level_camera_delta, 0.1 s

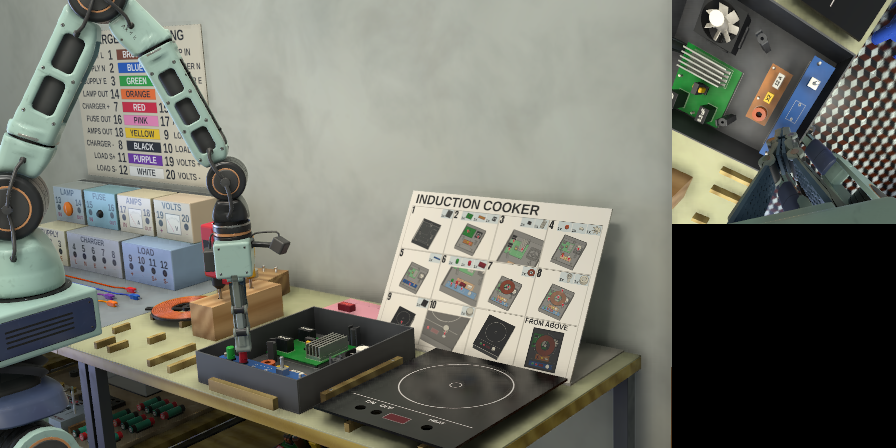R -194 529 1553, 0 100 0, 4 0 -100, 0. Base. Camera 613, -1 21 98, 100 7 0

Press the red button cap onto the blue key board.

R499504500500500501501
